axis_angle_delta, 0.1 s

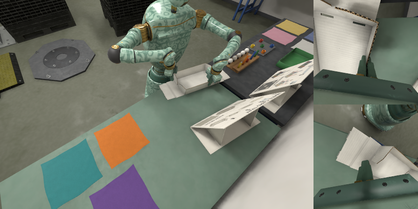R 417 -153 99, 3 21 -98, -71 70 13, 0. L 532 104 39, -5 0 -100, 100 -5 -5, 2. Base. Camera 1005 -571 818, -51 26 -82, 45 89 0

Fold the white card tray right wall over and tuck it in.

right position: -0.8 -1.7 -0.5; rotation: 0.22 0.28 -0.93 8.5; gripper: 0.0
left position: -0.3 -1.1 -0.1; rotation: -0.01 0.05 -1.00 2.2; gripper: 0.0
base: 0.0 0.0 0.0
